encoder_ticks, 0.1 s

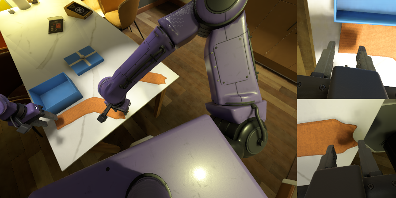R joints 127 9 59 120 -53 -59 152, 339 29 807, 6 7 -100, -66 -75 -10, 42. L joints 128 84 47 117 -56 -96 73, 426 367 808, 2 -10 -100, 23 -97 10, 42. Torso joints 619. Base. Head -23 63. Camera 108 -24 1315, 42 -18 -89, -39 -92 0
3494,2155,2724,3415,1443,1373,3782,42,3508,3007,2582,3377,1415,951,2882,42,619,0,0,2048,1787,2765

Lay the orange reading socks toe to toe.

3463,2136,2684,3412,1374,1421,3794,42,3466,2992,2560,3363,1357,1038,2842,42,618,0,0,2048,1787,2765
